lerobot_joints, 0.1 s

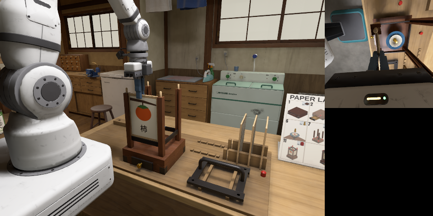R joints 3 7 133 0 40 87, 411 -16 308, 0 0 -100, 100 1 0, 5. Torso joints 588. Base. Camera -166 -444 482, 83 48 -30, 50 -87 -2
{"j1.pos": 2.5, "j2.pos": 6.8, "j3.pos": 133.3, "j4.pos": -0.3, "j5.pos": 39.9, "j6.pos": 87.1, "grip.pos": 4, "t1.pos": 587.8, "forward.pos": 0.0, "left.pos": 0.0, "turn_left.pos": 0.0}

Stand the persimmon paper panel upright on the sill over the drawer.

{"j1.pos": 2.5, "j2.pos": 6.7, "j3.pos": 133.2, "j4.pos": -0.3, "j5.pos": 40.1, "j6.pos": 87.1, "grip.pos": 16, "t1.pos": 587.8, "forward.pos": 0.0, "left.pos": 0.0, "turn_left.pos": 0.0}
